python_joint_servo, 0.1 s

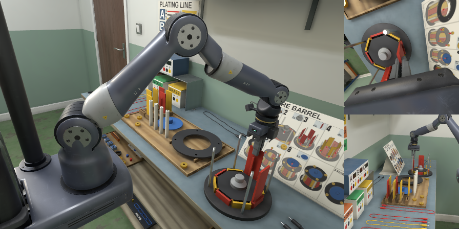R joints 27 54 61 1 66 -117, 569 -253 154, 0 1 -100, 100 0 0, 5. Torso joints 569. Base. Camera -71 -551 605, 57 69 -45, 79 -62 4
arm.servo_j([0.464, 0.934, 1.063, 0.009, 1.148, -2.036])
arm.gripper.move(0.005)
torso.move(0.569)
base.move(0.000, 0.000, 0.000)

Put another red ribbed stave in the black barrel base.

arm.servo_j([0.464, 0.935, 1.062, 0.009, 1.150, -2.036])
arm.gripper.move(0.020)
